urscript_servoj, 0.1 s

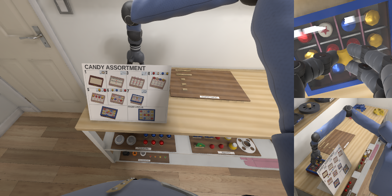R joints 113 5 -111 90 -68 22 99, 764 152 79, 1 4 -100, 24 97 4, 10, tips 0 -17 176, 15 15 178, -15 14 178. Torso joints 520. Base. Camera 135 7 554, 66 8 -75, 11 -99 0
servoj([1.9644, 0.0887, -1.9430, 1.5740, -1.1919, 0.3799, 1.7344])
rq_move(239)
set_thumb([0.000, -0.017, 0.176])
set_index([0.015, 0.015, 0.178])
set_middle([-0.015, 0.014, 0.178])
set_torso([0.520])
set_base([0.000, 0.000, 0.0000])

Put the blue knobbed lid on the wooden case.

servoj([1.9603, 0.0881, -1.9480, 1.5761, -1.1852, 0.3745, 1.7370])
rq_move(255)
set_thumb([0.000, 0.000, 0.169])
set_index([0.015, 0.003, 0.173])
set_middle([-0.015, -0.001, 0.173])
set_base([0.000, 0.000, 0.0002])
